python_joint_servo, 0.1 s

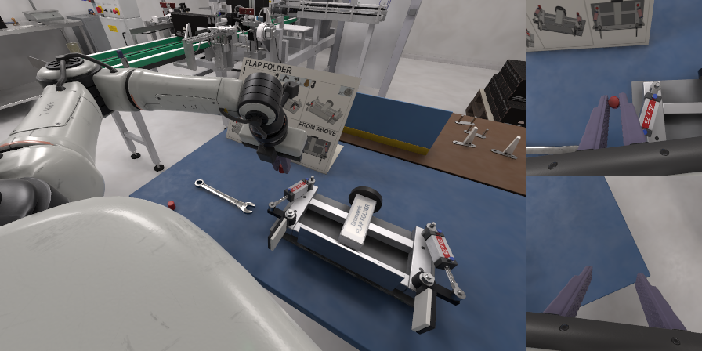R joints 82 80 -70 127 -102 86 63, 436 -349 143, 38 -3 -92, -28 -96 -8, 70. L joints 97 74 -95 128 -116 83 77, 462 348 116, 45 18 -88, 36 -93 0, 17. Torso joints 356. Base. Camera 127 61 482, 50 54 -67, 73 -68 0
right.servo_j([1.430, 1.398, -1.230, 2.214, -1.774, 1.498, 1.103])
right.gripper.move(0.070)
left.servo_j([1.696, 1.291, -1.667, 2.237, -2.019, 1.452, 1.347])
left.gripper.move(0.017)
torso.move(0.356)
base.move(0.000, 0.000, 0.000)

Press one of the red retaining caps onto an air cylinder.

right.servo_j([1.477, 1.402, -1.288, 2.216, -1.774, 1.484, 1.106])
left.servo_j([1.724, 1.192, -1.675, 2.219, -2.000, 1.423, 1.314])
left.gripper.move(0.000)
torso.move(0.359)
